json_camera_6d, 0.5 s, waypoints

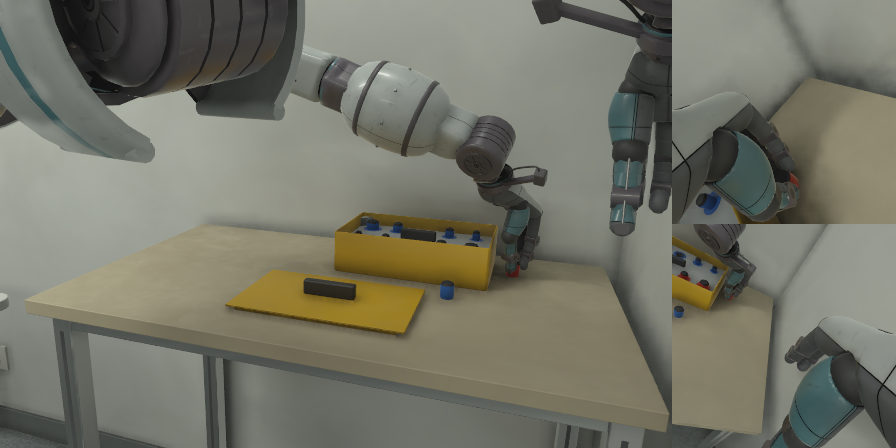R 307 -19 557, -2 97 25, 58 -19 79, 119, tips 21 -14 152, 30 130 154, 6 130 155. L 343 70 1034, -1 97 25, -68 17 -71, 14, tips 22 -39 153, 30 -73 154, 6 -74 154. Base. Camera 351, 2 -97 -25
{"right": {"position": [0.307, -0.019, 0.557], "rotation": [-0.813, -0.158, 0.560, 0.582, -0.193, 0.790], "gripper": 0.119, "thumb": [0.021, -0.014, 0.152], "index": [0.030, 0.130, 0.154], "middle": [0.006, 0.130, 0.155]}, "left": {"position": [0.343, 0.070, 1.034], "rotation": [0.730, 0.180, -0.659, -0.683, 0.175, -0.709], "gripper": 0.014, "thumb": [0.022, -0.039, 0.153], "index": [0.030, -0.073, 0.154], "middle": [0.006, -0.074, 0.154]}, "base": [0.000, 0.000, 0.000]}

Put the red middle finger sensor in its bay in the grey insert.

{"right": {"position": [0.307, -0.019, 0.557], "rotation": [-0.813, -0.158, 0.560, 0.582, -0.193, 0.790], "gripper": 0.119, "thumb": [0.021, -0.014, 0.152], "index": [0.030, 0.130, 0.154], "middle": [0.006, 0.130, 0.155]}, "left": {"position": [0.344, 0.012, 1.019], "rotation": [0.739, 0.184, -0.648, -0.673, 0.170, -0.720], "gripper": 0.000, "thumb": [0.023, -0.054, 0.148], "index": [0.030, -0.063, 0.151], "middle": [0.007, -0.068, 0.152]}, "base": [0.000, 0.000, 0.000]}
